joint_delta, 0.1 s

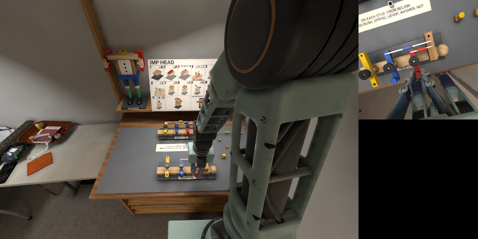R joints -21 13 -13 145 8 23 2, 303 45 976, -1 0 -100, 0 -100 0, 15. Torso joints 446. Base. Camera 3 133 1588, 73 -2 -68, -2 -100 0

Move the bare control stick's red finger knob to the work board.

R489473491497482528518485 B500500500
